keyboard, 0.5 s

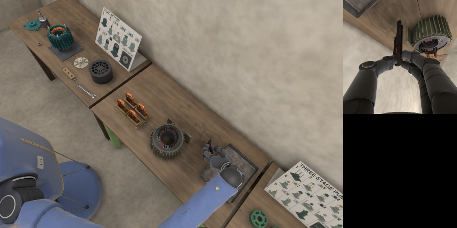R 297 1083 375, -17 68 71, -97 -1 -23, 5, tips 0 -14 176, 15 13 178, -15 13 178. Base. Camera 1360, 7 88 47, 100 -8 0

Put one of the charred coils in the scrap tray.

> d110 f13 s28 e18 x5
